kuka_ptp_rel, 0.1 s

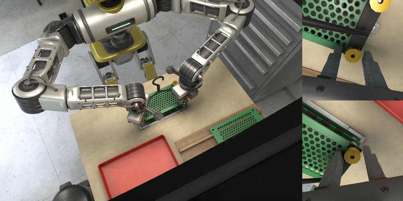R joints 107 26 -108 104 103 -76 28, 411 -68 81, 0 0 -100, 72 -69 0, 34. L joints 98 38 -98 109 95 -85 -100, 411 130 80, 0 0 -100, -18 98 0, 35. Torso joints 348. Base. Camera 705 -120 850, -41 14 -90, 43 90 -5

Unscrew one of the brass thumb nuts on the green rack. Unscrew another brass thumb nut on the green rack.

R: PTP_REL {A1 0.44, A2 -0.06, A3 -0.39, A4 0.03, A5 0.33, A6 0.29, A7 12.87}
L: PTP_REL {A1 -0.65, A2 0.01, A3 0.79, A4 -0.04, A5 -0.37, A6 -0.54, A7 -12.78}
